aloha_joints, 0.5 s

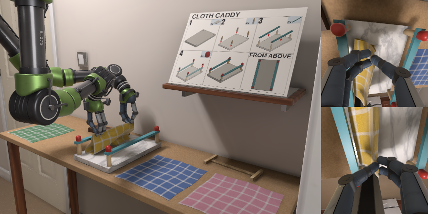R joints -15 -12 113 34 -90 109, 373 -86 119, 0 -7 -100, 0 -100 7, 0, tips 0 0 142, 12 13 146, -12 15 145. L joints -24 25 66 47 -73 106, 571 -99 121, 0 -16 -99, 0 -99 16, 0, tips 0 1 144, 12 -15 145, -12 -12 147. Torso joints 769. Base. Camera -350 -948 501, 78 57 -24, 59 -81 1
[-0.412, 0.431, 1.147, 0.817, -1.268, 1.852, 0.00, 0.000, 0.001, 0.144, 0.012, -0.015, 0.145, -0.012, -0.012, 0.147, -0.269, -0.210, 1.980, 0.601, -1.579, 1.905, 0.00, 0.000, 0.000, 0.142, 0.012, 0.013, 0.146, -0.012, 0.015, 0.145, 0.769, 0.000, 0.000, 0.000]

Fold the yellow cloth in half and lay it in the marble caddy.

[-0.430, 0.475, 0.954, 0.968, -1.140, 1.701, 0.00, 0.000, -0.012, 0.137, 0.012, -0.010, 0.143, -0.012, 0.003, 0.141, -0.214, -0.227, 1.915, 0.544, -1.553, 1.812, 0.00, 0.000, 0.010, 0.137, 0.012, 0.002, 0.142, -0.012, 0.007, 0.142, 0.769, 0.000, 0.000, 0.000]
